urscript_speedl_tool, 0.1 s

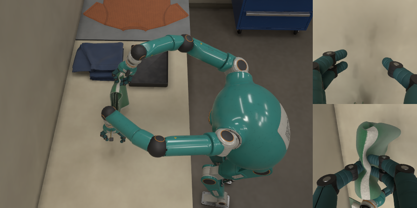R -190 1349 1110, -47 88 1, 88 47 0, 4, tips 0 -8 144, 12 12 146, -12 13 146. L -219 1575 904, 1 100 -1, -100 1 1, 60, tips 0 39 145, 12 -38 147, -12 -38 147. Base. Camera 1651, 0 81 58, 100 0 0

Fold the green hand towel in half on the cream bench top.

speedl(in_tool([0.000, 0.000, 0.000, 0.00, 0.00, 0.00]), a=5) # right
rq_move(255) # right
set_thumb([0.000, 0.000, 0.000]) # right
set_index([0.000, 0.000, 0.000]) # right
set_middle([0.000, 0.000, 0.000]) # right
speedl(in_tool([0.000, 0.000, 0.000, 0.00, 0.00, 0.00]), a=5) # left
rq_move(135) # left
set_thumb([0.000, 0.000, 0.000]) # left
set_index([0.000, 0.000, 0.000]) # left
set_middle([0.000, 0.000, 0.000]) # left
set_base([0.000, 0.000, 0.00])
